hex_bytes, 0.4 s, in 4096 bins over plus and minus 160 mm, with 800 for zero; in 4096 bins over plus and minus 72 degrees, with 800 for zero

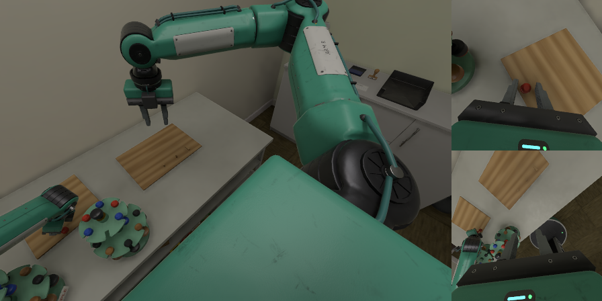R -204 369 414, -11 99 -1, 97 11 20, 39. L -628 706 210, -56 82 -14, -24 0 97, 37. Base. Camera 770, 0 78 63, 100 0 0

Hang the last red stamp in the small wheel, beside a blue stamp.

800800800800800800A5B800800800800800800DE3800800800
